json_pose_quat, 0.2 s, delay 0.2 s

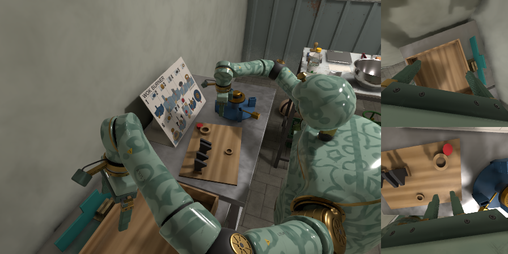R 481 -274 151, 0 0 -100, 27 -96 0, 27. L 551 388 308, 17 29 -94, 84 -54 -2, 110. Base. Camera 246 588 815, 32 -69 -65, -92 -40 -3
{"right": {"position": [0.481, -0.274, 0.151], "rotation": [0.002, 0.991, 0.135, 0.000], "gripper": 0.027}, "left": {"position": [0.551, 0.388, 0.308], "rotation": [0.091, -0.865, -0.471, -0.146], "gripper": 0.110}, "base": [0.000, 0.000, 0.000]}

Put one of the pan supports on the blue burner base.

{"right": {"position": [0.487, -0.176, 0.145], "rotation": [0.000, 0.993, 0.118, 0.001]}}
